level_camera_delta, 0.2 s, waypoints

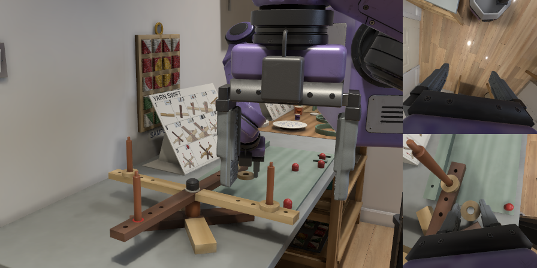R 124 381 1116, 7 82 57, 99 0 -13, 45. L 78 136 381, 0 100 0, 95 0 -32, 94. Base. Camera 490, 0 24 97, 100 0 0

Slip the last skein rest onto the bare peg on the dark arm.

R452467447500483500490 L500500500500500500500 B500500500
